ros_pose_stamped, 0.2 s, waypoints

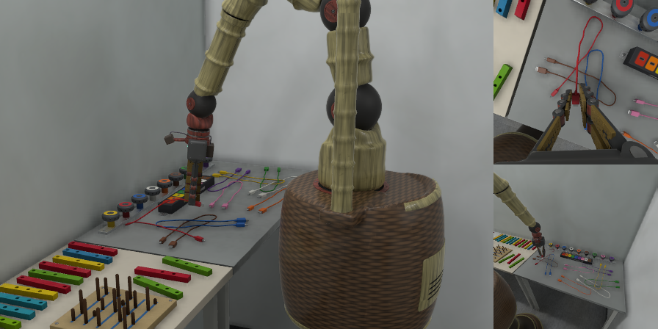R 531 -22 108, 10 6 -99, 59 -81 1, 16. Base. Camera -567 1446 734, 51 -82 -28, -85 -53 0
pose: {position: {x: 0.5307, y: -0.0223, z: 0.1076}, orientation: {x: -0.949, y: -0.311, z: -0.057, w: 0.014}}
gripper: {position: 0.0158}
base: {forward: 0.0000, left: 0.0000, turn_left: 0.000}

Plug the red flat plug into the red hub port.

pose: {position: {x: 0.5439, y: -0.0337, z: 0.1178}, orientation: {x: -0.950, y: -0.286, z: -0.120, w: 0.033}}
gripper: {position: 0.0000}
